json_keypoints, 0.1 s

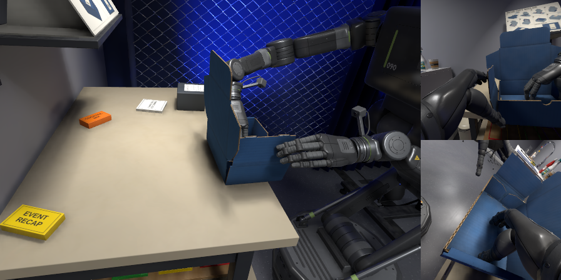R 544 -15 817, -2 1 -100, 1 100 1, 79, tips 15 -2 125, 21 90 126, 4 94 125, -12 95 121, -27 96 106. L 460 155 888, 69 -39 -60, -72 -39 -58, 96, tips 15 12 123, 21 -108 123, 4 -107 125, -13 -107 122, -27 -103 103. Base. Camera 780 648 1234, -19 -84 -50, -98 18 8
{"right": {"points": [547.0, -17.0, 936.7, 543.9, -64.6, 816.0, 544.7, 34.2, 817.4], "thumb": [15.2, -1.9, 124.7], "index": [20.7, 89.6, 126.0], "middle": [4.3, 94.2, 124.9], "ring": [-12.4, 95.2, 121.3], "little": [-27.4, 96.4, 106.4]}, "left": {"points": [376.8, 202.2, 960.2, 418.3, 132.7, 854.3, 501.8, 177.4, 921.2], "thumb": [14.8, 12.0, 123.0], "index": [20.7, -107.6, 123.5], "middle": [4.1, -106.6, 125.2], "ring": [-12.7, -106.9, 121.6], "little": [-27.4, -102.6, 103.2]}, "base": [0.0, 0.0, 0.000]}

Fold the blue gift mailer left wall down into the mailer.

{"right": {"points": [546.0, -19.0, 923.6, 541.5, -59.1, 802.9, 542.1, 25.1, 804.3], "thumb": [15.2, 5.5, 125.7], "index": [20.7, 89.8, 126.0], "middle": [4.3, 92.8, 125.8], "ring": [-12.3, 95.1, 121.3], "little": [-27.5, 96.5, 106.5]}, "left": {"points": [398.1, 192.7, 961.1, 438.8, 122.5, 855.4, 522.8, 162.8, 924.5], "thumb": [14.8, 11.7, 123.4], "index": [21.6, -107.5, 123.6], "middle": [4.1, -106.7, 124.9], "ring": [-12.6, -106.0, 121.6], "little": [-27.8, -103.9, 102.4]}, "base": [0.0, 0.1, 0.000]}
